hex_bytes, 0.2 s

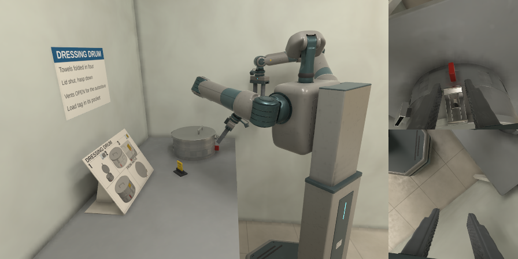R 426 336 1627, 0 100 0, -55 0 83, 50. L 145 567 1511, -53 83 17, -30 0 -95, 42. Base. Camera 667, -1 31 95, 100 4 0

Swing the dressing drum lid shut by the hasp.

8008008008008008009C682A8007D880E7847F2AC3800800800
